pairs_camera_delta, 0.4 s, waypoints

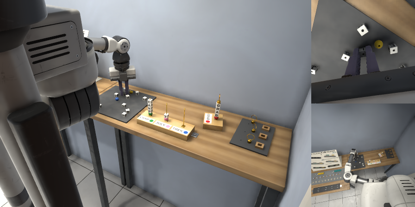R -145 -52 1053, 1 86 51, 98 -12 18, 13. Base. Camera 1323, -1 -85 -52

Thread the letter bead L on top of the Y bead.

position x=+27 y=-34 z=-61 rotation rx=+0.2 ry=+7.0 rz=+4.2 grip=-13
